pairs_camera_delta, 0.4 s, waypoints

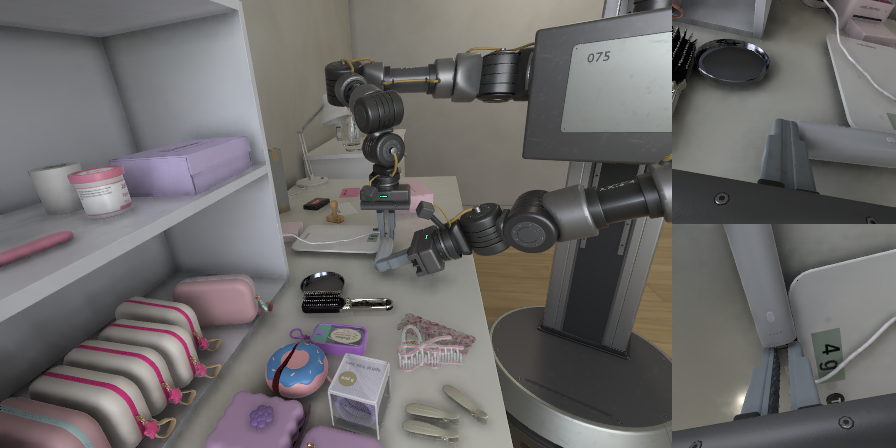R 124 27 799, 10 92 37, -96 -1 28, 10. L 98 84 682, -81 36 46, 33 -39 86, 0. Camera 368, -10 -92 -38

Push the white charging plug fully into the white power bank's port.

R: position x=-1 y=-1 z=-1 rotation rx=-0.1 ry=-0.1 rz=+0.3 grip=-10 | L: position x=+0 y=+0 z=+0 rotation rx=-0.3 ry=+0.3 rz=-0.1
